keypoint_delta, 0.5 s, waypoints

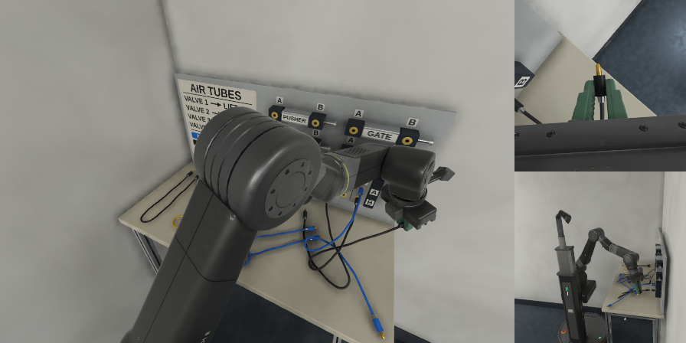R 389 462 382, 39 91 13, 32 0 -95, 13. Base. Head -63 37. Camera 1416, 0 60 80, 100 0 0

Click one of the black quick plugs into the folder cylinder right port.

R483417488459502525470502563 B500500500 E501500
